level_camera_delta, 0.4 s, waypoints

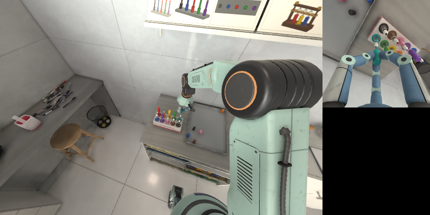R 143 589 431, -1 100 2, -98 -1 20, 12, tips 0 -13 146, 13 8 146, -13 7 146. Base. Camera 787, 0 79 61, 100 0 0

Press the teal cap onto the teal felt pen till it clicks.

R502508501500500500488t500508496i489494494m510495495 B500500500
